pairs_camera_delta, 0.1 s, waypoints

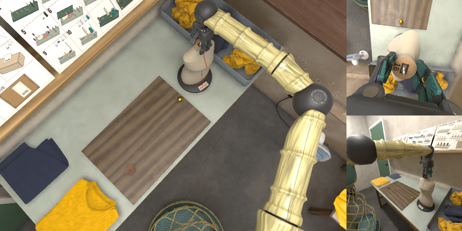R 121 -318 1212, 1 26 97, -58 -78 21, 53. Base. Camera 1452, -1 -26 -97

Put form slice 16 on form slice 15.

position x=+0 y=+0 z=+2 rotation rx=+0.0 ry=+0.0 rz=-0.9 grip=-10
